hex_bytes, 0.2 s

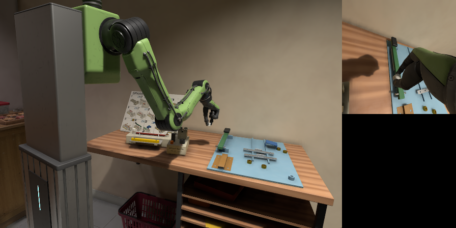R 218 264 1112, 0 100 -1, 77 0 64, 5, tips 15 32 124, 16 60 126, 7 45 65, -10 42 57. Base. Camera 1235, 1 20 98, 100 -4 0

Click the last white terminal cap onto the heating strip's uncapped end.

80E80A7FF800800800FFF8117F680780080080080080080080080080067B7F28F4
